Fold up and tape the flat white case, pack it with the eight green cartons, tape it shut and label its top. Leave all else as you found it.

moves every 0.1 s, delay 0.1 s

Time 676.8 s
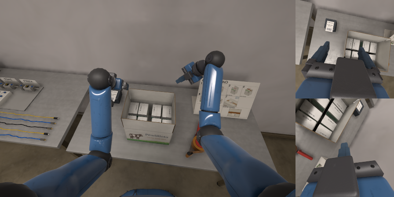C552 R545638389452582530447445565000e564633305 L464631373504580560599504489094e454646287 E500552

B486550494
B488545495
B489541496
B490536496
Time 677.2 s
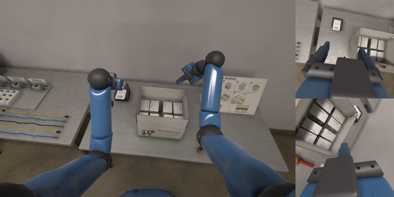C552 R545638389452582530447445565000e565633305 L464631373504580560599503489094e455646287 E500552

B491530496
B493523497
B495516499
B498509499
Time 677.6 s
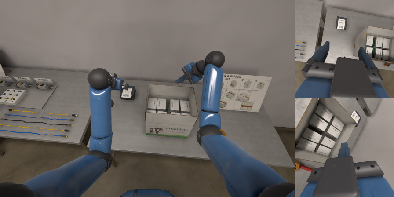C552 R545638389452582530447445565000e565633305 L464631373504580560599503489094e456646287 E500552

hold
hold
hold
hold
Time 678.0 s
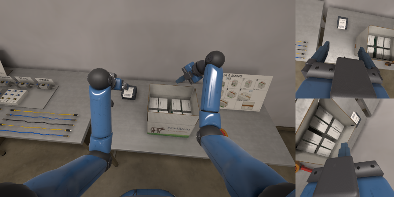C552 R545638389452582530447445565000e564633305 L464631373504580560599503489094e455646287 E500552

hold
hold
R499500499 L499501499
R500505500e500505500 L500505500e500505500
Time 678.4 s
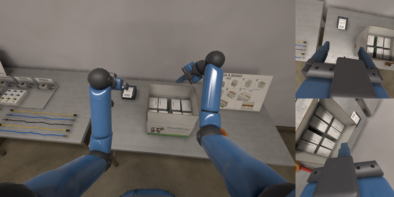C552 R545638389452582530447445565000e564633305 L464631373504580560599503489094e455646287 E500552

R501512500e500512500 L501511500e500512501
R501518500e500518500 L501517500e500518501
R501522500e500521499 L501522501e500521499
R500525500e500522498 L500525500e500522497
